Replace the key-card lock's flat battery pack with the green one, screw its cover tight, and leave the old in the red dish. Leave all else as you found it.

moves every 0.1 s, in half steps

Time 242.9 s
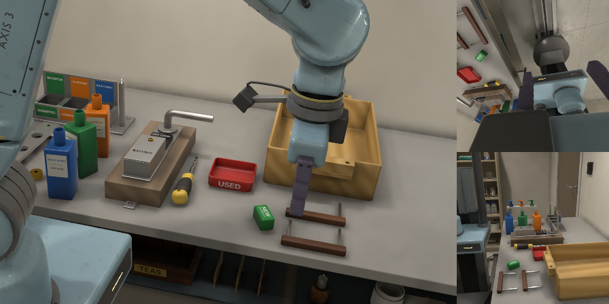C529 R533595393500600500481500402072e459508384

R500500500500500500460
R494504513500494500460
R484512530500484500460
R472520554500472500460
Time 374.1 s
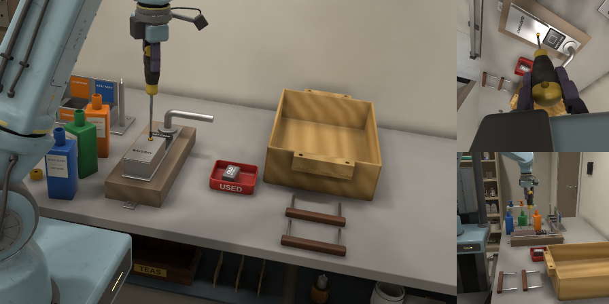C529 R471598492502600501455500589031e465516416

R493518500500544500500
R488506499500584500500
R486506502500602500500
R487506505500606500500
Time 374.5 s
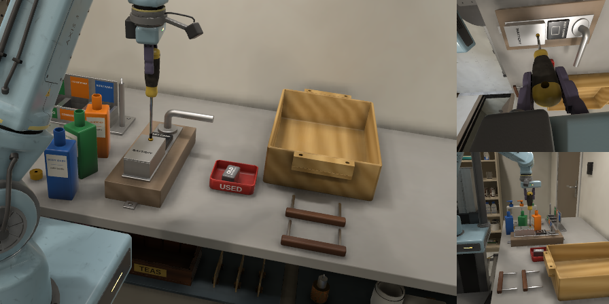C529 R469599492503600499514500599031e461515417

R487506508500608500500
R489506509500608500500
R492506511500608500500
R492506514500610500500e478504521
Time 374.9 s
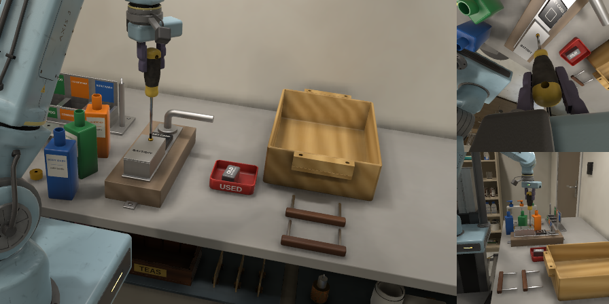C529 R466599494501600497581501558031e457515421

R496506517500610500500e479504522
R498506516500612500500e485504521
R503506517500612500500e489506519
R506506516500612500500e487506518
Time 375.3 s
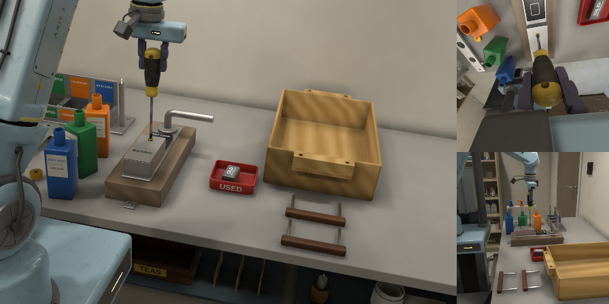C529 R466599498499600495598500479031e453516425

R508506513500610500500
R511506513500612500500
R513506509500614500500
R514506508500612500500
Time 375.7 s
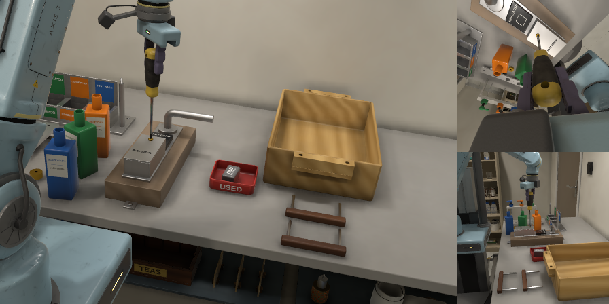C529 R468599500496600497549499413031e450517428

R515506503500610500500
R516506502499610502500
R516506499499612502500
R513506495500612500500
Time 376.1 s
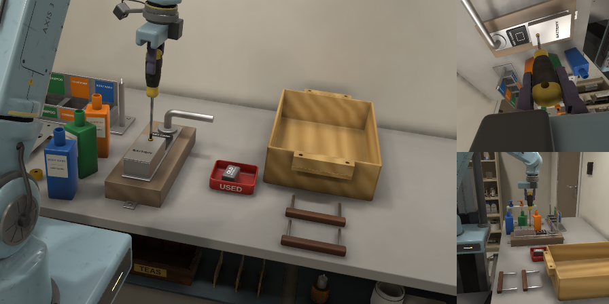C529 R472599500495600500469498405031e448517429

R510506493498612499500
R510506490500612500500
R508506489499610502500
R504500491500582500500
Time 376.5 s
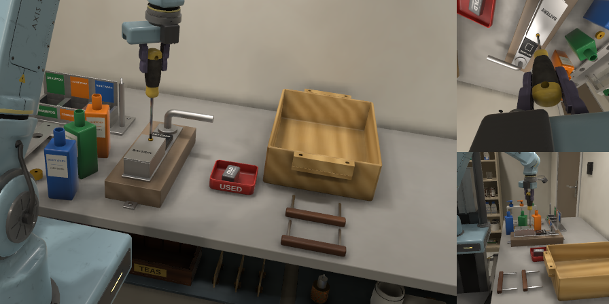C529 R474599497497600503410498456031e443516428

R501488496500540500500
R499482502502488501500e495498497
R497486508502436501500
R494496513500404500500
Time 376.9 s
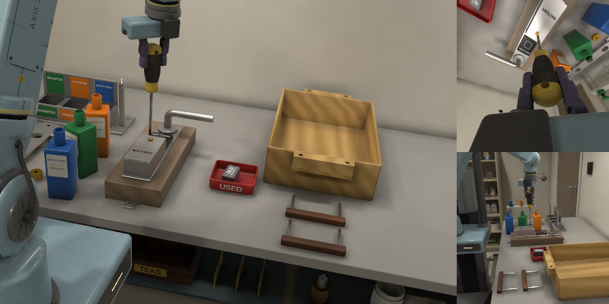C529 R473597498496600502423498437031e443515427

R492500511501394498500
R490500510503392500500
R487500508502390501500
R488500504500392500500
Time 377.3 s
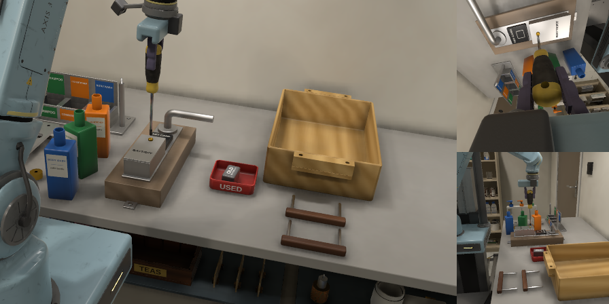C529 R471597500495600499494499400031e447516428

R486500500500390500500
R484498498500390500500
R485500497503390500500
R487500494503390500500
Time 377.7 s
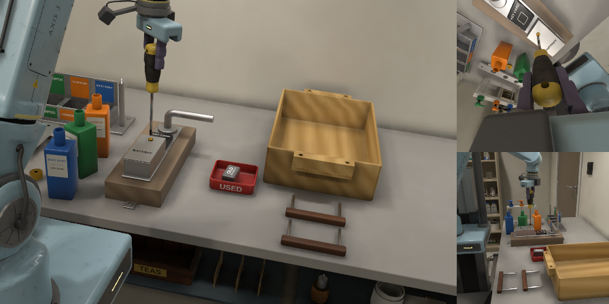C529 R468597500496600497570500429031e450516427

R491500489500392500500
R492500487500392500500
R493500485502390501500
R496498485503390500500
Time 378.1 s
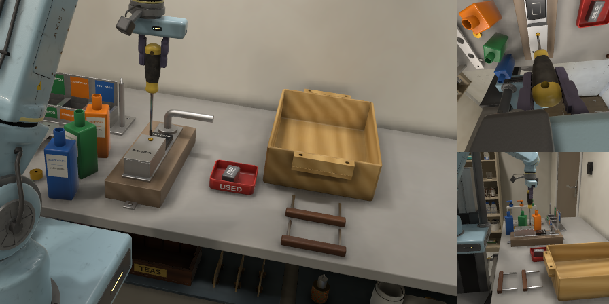C529 R466597497499600496600501504031e453516424

R500498486501390498500
R502500487500394500500
R506502487500394500500
R508500489502394501500
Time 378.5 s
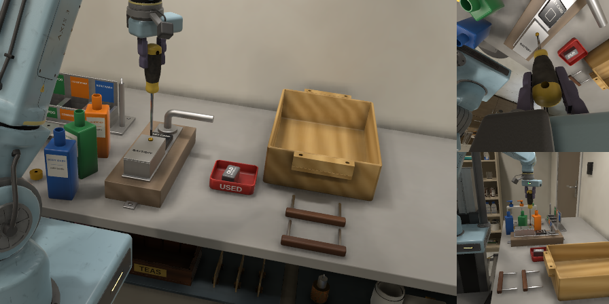C529 R467597494502600497566501576031e456515420

R510498490502396501500e510496485
R513500492500396500500
R512500496500396500500
R514500498502398501500
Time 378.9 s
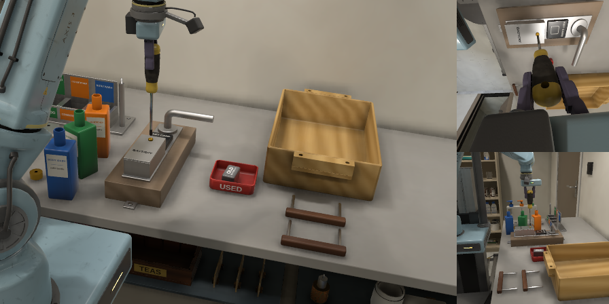C529 R470597493503600500493500600031e459514417

R513500499502402501500
R509500501500432500500
R504500501500474500500
hold
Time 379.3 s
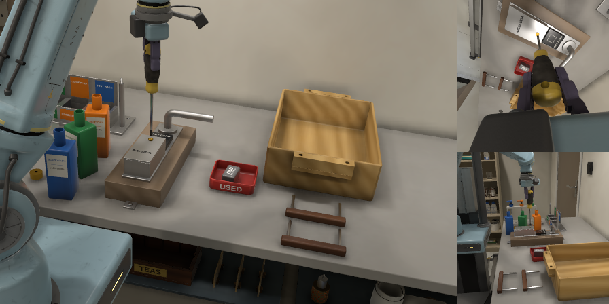C529 R471597493502600501454500589031e463515416

hold
R500512500500500500500
R498524499500506500500
R493518500500544500500
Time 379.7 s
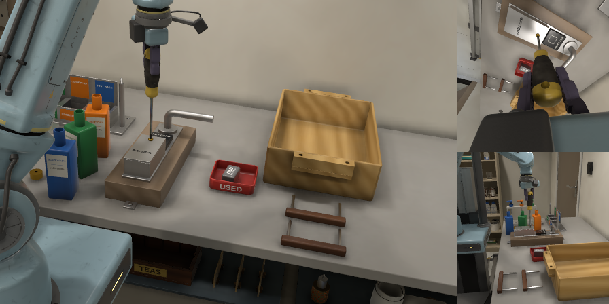C529 R471599492502600501460499592031e464516416

R488506499500584500500
R486506502498600499500
R487506505500604500500
R488506506500606500500
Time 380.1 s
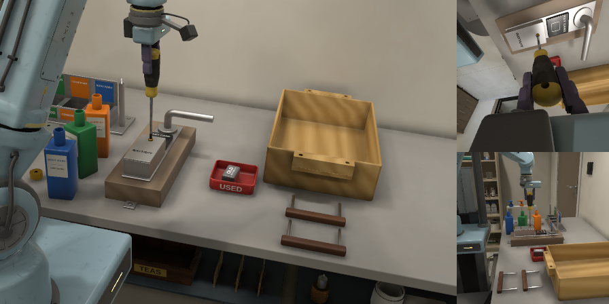C529 R468599493503600499532500595031e459515418

R489506509500606500500
R491506513500606500500
R492506514500608500500
R497506515500610500500
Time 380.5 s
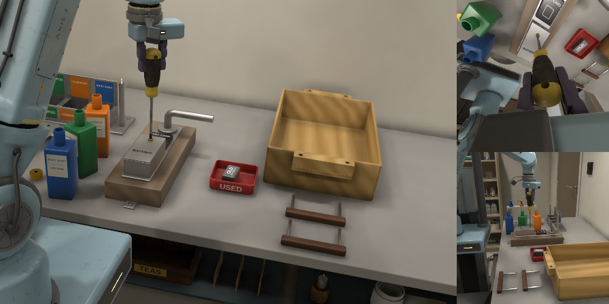C529 R466599495501600496591501541031e455515422

R498506516500610500500
R501506516500610500500
R506506516500612500500
R508506516500614500500e482506519
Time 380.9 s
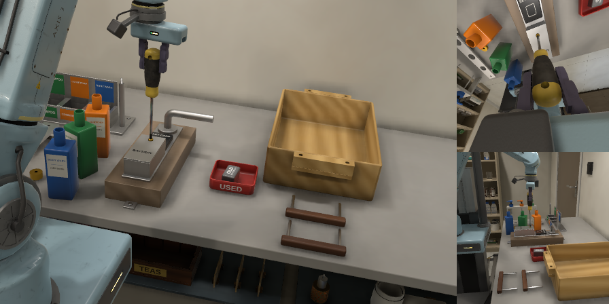C529 R467599498498600496592500460031e452516426

R511506513500616500500
R512506511500616500500
R515506506500616500500
R517506504500614500500
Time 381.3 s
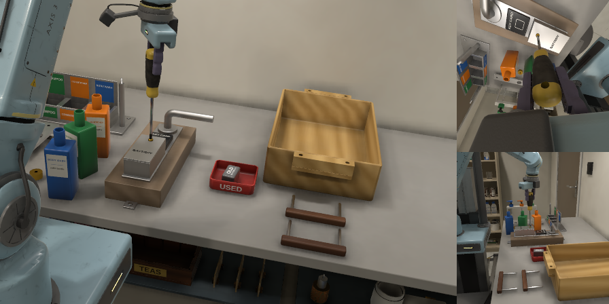C529 R469599500495600498528500404031e449517428

R516506502498612499500
R516506499498610499500
R513506495498610499500
R511506491500604500500
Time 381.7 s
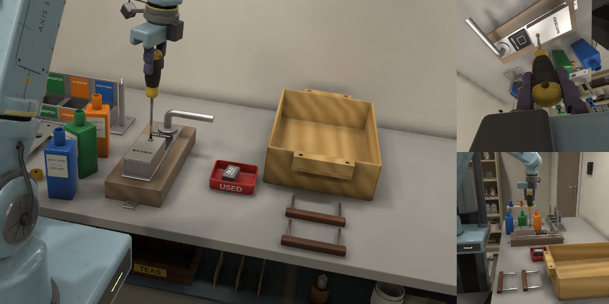C529 R472599499495600501450499413031e446517429

R506506495500568500500
R503506500500528500500
hold
hold
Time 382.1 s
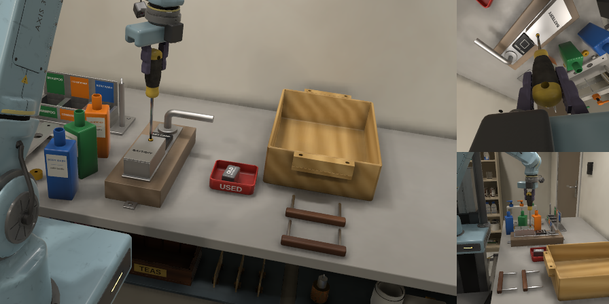C529 R473600499496600501435498424031e444516429

R499504502500496500500
R499502502500490500500
R499502502501492498500
R500500500
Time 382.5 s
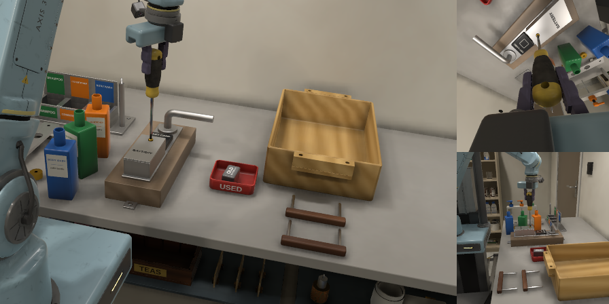C529 R473600499496600501438498421031e445516429

R500490500
R500480500
R500482500
hold
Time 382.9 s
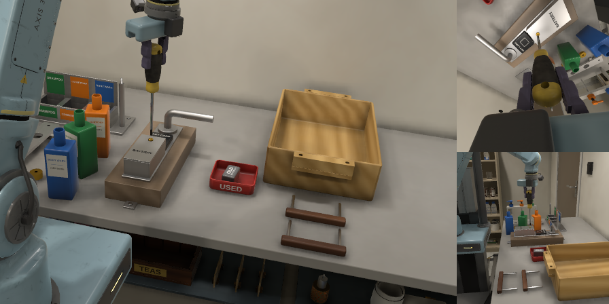C529 R473597499496600502438499421031e444516428

hold
hold
R505490503498488499500
R511482508497472498500
R515486513498456496500
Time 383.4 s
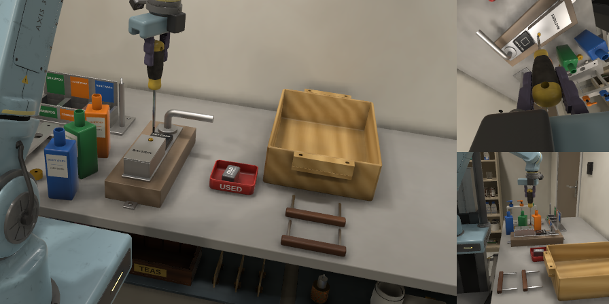C529 R474595500497600500447498415031e445516428

R517494514497440493500
R518498513498430489500
R519500511498426489500
R519500504501424488500
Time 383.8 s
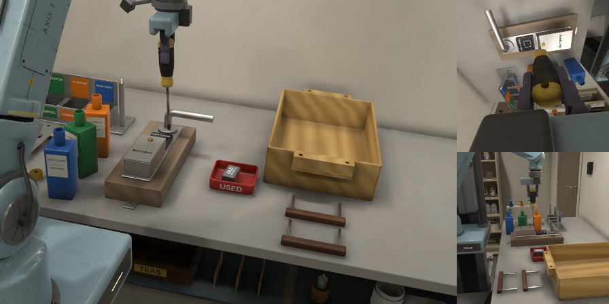C529 R478594503504600499494499400031e448518430

R520504499504420488500
R519510491506418485500
R518518488507418483500
R518526486512420484500
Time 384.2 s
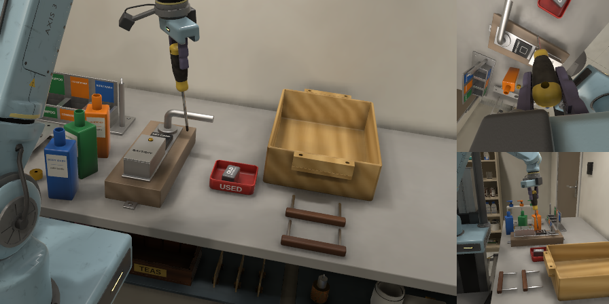C529 R482596501513599508554500416031e450515425

R520536482517422483500
R518554481523428482500
R516566484526436484500
R516570487525446489500e542506486
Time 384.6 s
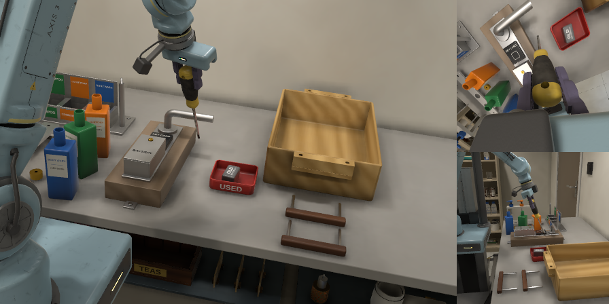C529 R486607498514594532590501457031e455513418

R520572489524454490500e559516493
R519570494522464493500e573524498
R517564497515478496500e573530505
R512554501506488499504e552528513
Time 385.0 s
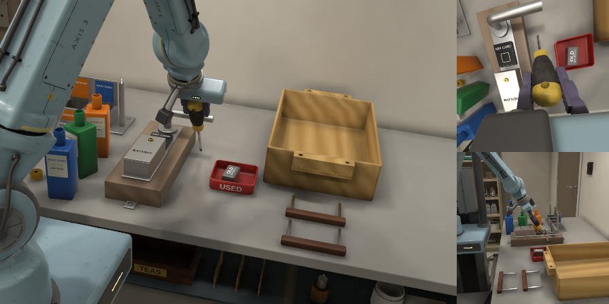C529 R490622496508587549599500484031e469518417

R504536501493496503500e518518523
R501520498479500505500e491510530
R499510494465500505500
R499510492454500506500
